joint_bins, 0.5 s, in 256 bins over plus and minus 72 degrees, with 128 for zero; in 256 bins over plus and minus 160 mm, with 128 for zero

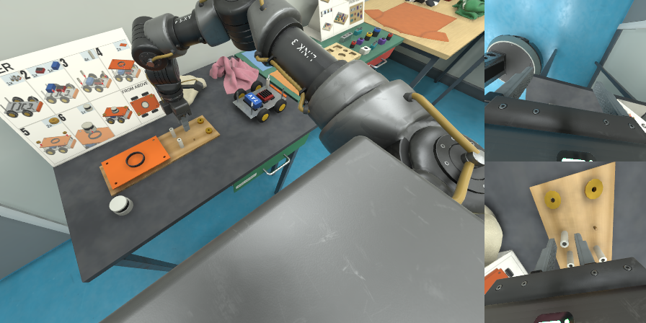R joints 100 9 -119 70 -67 19 60, 620 -148 825, 0 0 -100, -100 -2 0, 34. L joints 135 52 -132 116 -74 21 -118, 450 400 962, 0 0 -100, 100 9 0, 110. Torso joints 643. Base. Head -36 58. Camera 106 -40 1325, 43 -31 -84, -58 -81 0

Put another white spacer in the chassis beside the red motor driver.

128 128 128 128 128 128 128 0 128 128 128 128 128 128 128 255 128 128 128 128 128 128
